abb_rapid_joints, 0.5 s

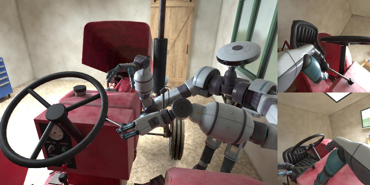R joints 67 29 2 116 40 -87 55, 743 -284 142, 56 59 -58, 83 -41 39, 119, tips 21 -14 152, 30 130 154, 6 130 155. L joints 111 37 -84 92 55 -44 111, 893 -13 44, 32 -78 -54, -93 -36 -3, 28, tips 20 -34 153, 31 -90 155, 5 -76 153. Torso joints 531. Camera 1223 530 488, -55 -74 -40, -80 59 0
T_ROB_R: MoveAbsJ [67.3,29.4,2.1,116.0,40.3,-87.3,54.7], vmax, fine, tool0;
T_ROB_R: g_MoveTo 119.0;
T_ROB_R: Set_thumb [21.3,-13.5,151.9];
T_ROB_R: Set_index [29.9,129.6,153.6];
T_ROB_R: Set_middle [5.7,130.3,154.5];
T_ROB_L: MoveAbsJ [111.0,36.8,-83.8,92.1,55.3,-44.2,111.4], vmax, fine, tool0;
T_ROB_L: g_MoveTo 28.4;
T_ROB_L: Set_thumb [20.2,-33.9,153.0];
T_ROB_L: Set_index [30.5,-89.5,155.2];
T_ROB_L: Set_middle [5.2,-75.8,152.9];
Set_torso [530.6];

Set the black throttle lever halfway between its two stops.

T_ROB_R: MoveAbsJ [67.3,29.3,2.1,116.1,40.3,-87.4,54.7], vmax, fine, tool0;
T_ROB_L: MoveAbsJ [111.2,37.3,-83.6,92.5,55.4,-44.4,111.3], vmax, fine, tool0;
T_ROB_L: g_MoveTo 64.7;
T_ROB_L: Set_thumb [21.0,-16.9,153.0];
T_ROB_L: Set_index [29.5,-102.4,154.2];
T_ROB_L: Set_middle [6.2,-99.8,154.1];
